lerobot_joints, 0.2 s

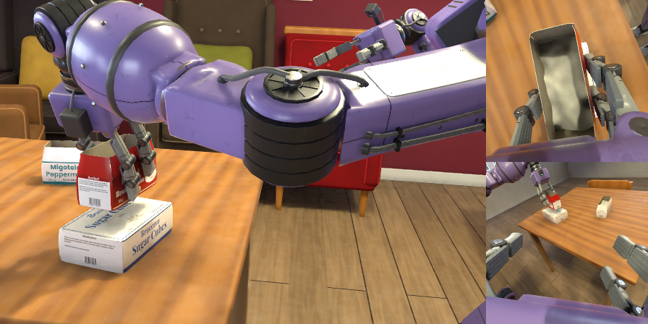R joints -7 40 73 133 -57 72 -17, 360 -364 257, 70 63 -33, 52 -77 -36, 128. L joints 100 51 -42 69 -87 95 -64, 713 85 127, -9 -41 -91, -98 21 0, 64. Torso joints 297. Camera 440 863 398, 10 -95 -29, -99 -11 4
{"right_j1.pos": -7.1, "right_j2.pos": 40.2, "right_j3.pos": 73.2, "right_j4.pos": 133.3, "right_j5.pos": -56.5, "right_j6.pos": 72.5, "right_j7.pos": -17.2, "right_grip.pos": 100, "left_j1.pos": 100.1, "left_j2.pos": 50.8, "left_j3.pos": -42.0, "left_j4.pos": 68.9, "left_j5.pos": -87.4, "left_j6.pos": 94.7, "left_j7.pos": -64.3, "left_grip.pos": 50, "t1.pos": 297.1}

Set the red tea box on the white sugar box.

{"right_j1.pos": -7.1, "right_j2.pos": 40.2, "right_j3.pos": 73.3, "right_j4.pos": 133.3, "right_j5.pos": -56.5, "right_j6.pos": 72.5, "right_j7.pos": -17.3, "right_grip.pos": 100, "left_j1.pos": 100.0, "left_j2.pos": 50.8, "left_j3.pos": -42.0, "left_j4.pos": 68.9, "left_j5.pos": -87.4, "left_j6.pos": 94.6, "left_j7.pos": -64.3, "left_grip.pos": 42, "t1.pos": 297.1}
